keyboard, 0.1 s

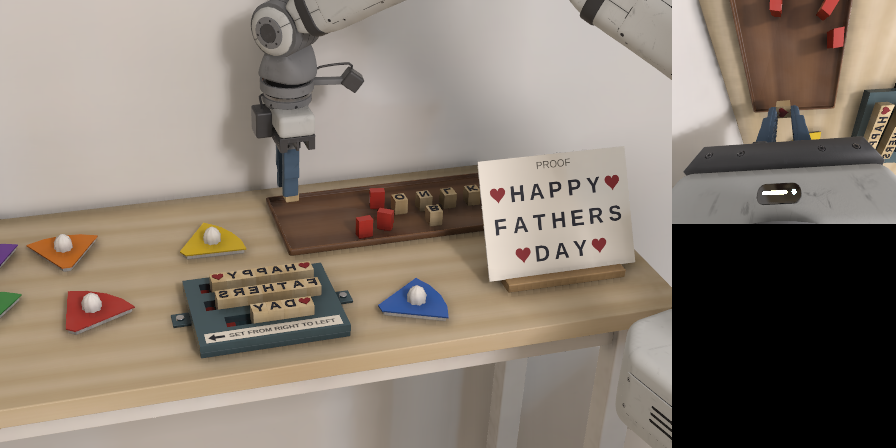R -57 683 1297, 0 100 1, 29 1 -96, 19. Base. Camera 743, 1 50 87, 100 -1 0

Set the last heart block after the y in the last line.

> a3 r4 s15 x19
